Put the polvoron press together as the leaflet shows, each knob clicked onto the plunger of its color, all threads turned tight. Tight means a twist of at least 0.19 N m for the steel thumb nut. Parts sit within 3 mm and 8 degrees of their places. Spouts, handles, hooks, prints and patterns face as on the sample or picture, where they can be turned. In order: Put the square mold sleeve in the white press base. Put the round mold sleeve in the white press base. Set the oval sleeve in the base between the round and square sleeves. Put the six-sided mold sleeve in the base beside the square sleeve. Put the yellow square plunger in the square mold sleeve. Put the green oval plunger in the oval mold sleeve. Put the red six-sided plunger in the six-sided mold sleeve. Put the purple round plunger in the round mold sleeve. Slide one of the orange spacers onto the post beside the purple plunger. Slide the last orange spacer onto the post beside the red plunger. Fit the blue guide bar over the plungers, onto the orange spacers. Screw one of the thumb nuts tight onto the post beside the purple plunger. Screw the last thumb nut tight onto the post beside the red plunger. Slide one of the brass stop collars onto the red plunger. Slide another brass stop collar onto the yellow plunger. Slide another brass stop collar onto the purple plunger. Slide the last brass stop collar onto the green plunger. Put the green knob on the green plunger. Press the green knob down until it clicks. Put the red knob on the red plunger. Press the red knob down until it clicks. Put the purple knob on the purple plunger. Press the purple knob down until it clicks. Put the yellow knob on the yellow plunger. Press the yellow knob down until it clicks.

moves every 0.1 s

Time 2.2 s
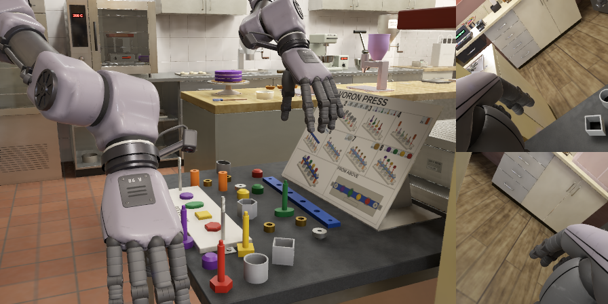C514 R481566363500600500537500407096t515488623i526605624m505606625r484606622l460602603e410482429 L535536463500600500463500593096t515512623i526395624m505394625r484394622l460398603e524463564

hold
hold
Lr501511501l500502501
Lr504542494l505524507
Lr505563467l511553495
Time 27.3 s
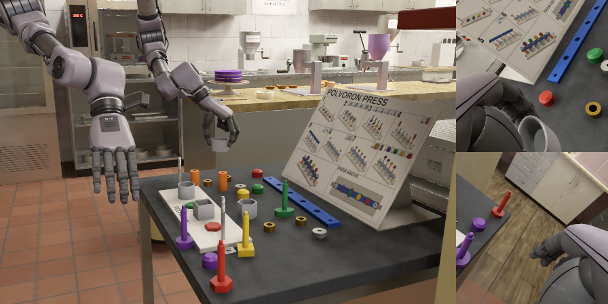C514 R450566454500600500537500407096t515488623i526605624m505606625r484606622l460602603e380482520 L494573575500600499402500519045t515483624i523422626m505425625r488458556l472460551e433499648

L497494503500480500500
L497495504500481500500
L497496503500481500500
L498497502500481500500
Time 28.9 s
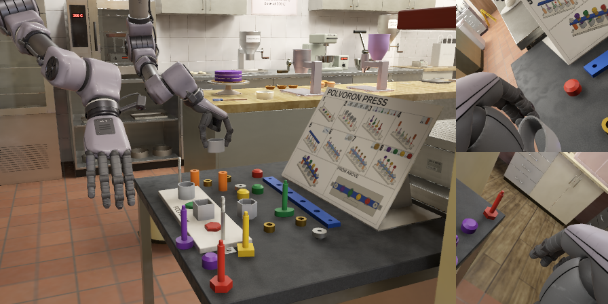C514 R449566446500600500536500407096t515488623i526605624m505606625r484606622l460602603e379482515 L491573570500600500408500462045t515483624i523422626m505425625r488458556l472460551e427504631

B543476499
B549473500
B554470500
B557468499
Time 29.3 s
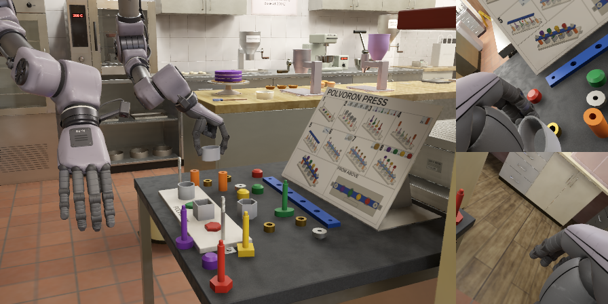C514 R446566422500600500536500407096t515488623i526605624m505606625r484606622l460602603e376482492 L487573546500600500407500462045t515483624i523422626m505425625r488458556l472460551e424504608

B560466499
B559467499
B558467500
B552470500
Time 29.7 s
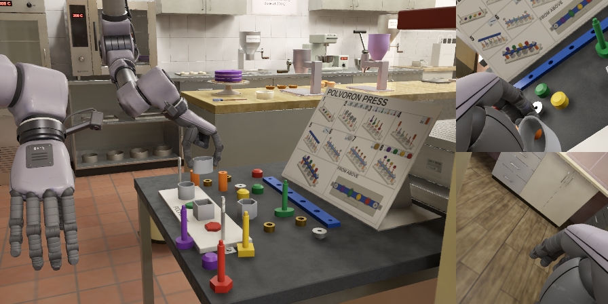C514 R442565396500600500536500407096t515488623i526605624m505606625r484606622l460602603e372482463 L484573520500600500407500462045t515483624i523422626m505425625r488458556l472460551e420504580

B548473500
B541478499
B532483499
B523487500
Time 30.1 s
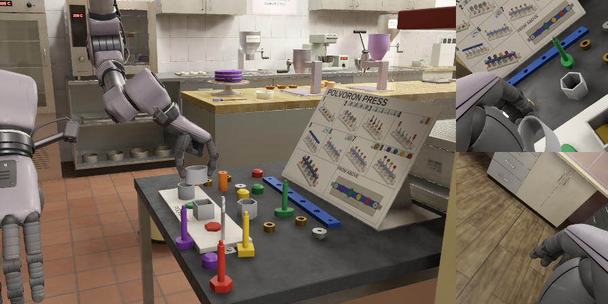C514 R438565374500600500536500407096t515488623i526605624m505606625r484606622l460602603e369482443 L481573498500600500407500462045t515483624i523422626m505425625r488458556l472460551e417504559

B512493500
hold
hold
hold
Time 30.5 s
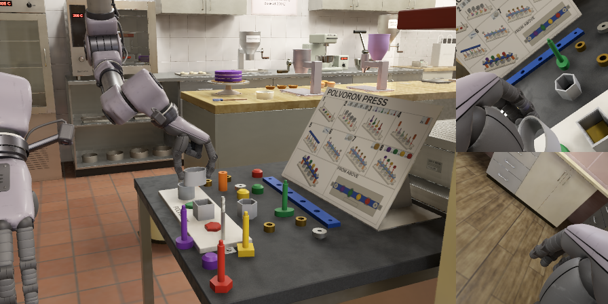C514 R438566373500600500536500407096t515488623i526605624m505606625r484606622l460602603e368482440 L480573497500600500407500462045t515483624i523422626m505425625r488458556l472460551e417504556

hold
hold
hold
L500510501t501480496m500509499r500499499l500499499
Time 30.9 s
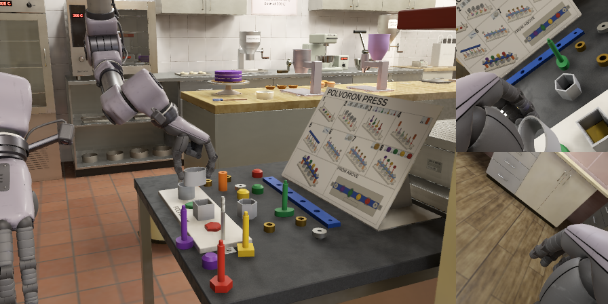C514 R438566373500600500536500407096t515488623i526605624m505606625r484606622l460602603e368482440 L480573497500600500407500462045t515484624i523422626m505425625r488458556l472460551e417504556

L500520502
L500524502
L500522501
L500514500500499500500
